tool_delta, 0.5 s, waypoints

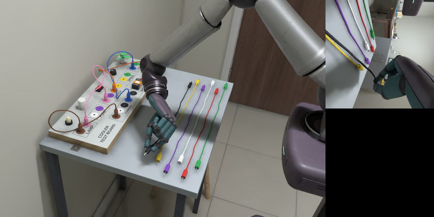R 12 652 677, -45 59 -67, 83 -1 -56, 0, tips 15 37 124, 16 59 126, 7 44 66, -10 41 58, -21 40 53. Base. Camera 1534, 4 61 79, 100 -7 0

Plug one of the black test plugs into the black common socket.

R461452433482566477501t501510497i502490496m500501498r499501499l500501499 B500500500
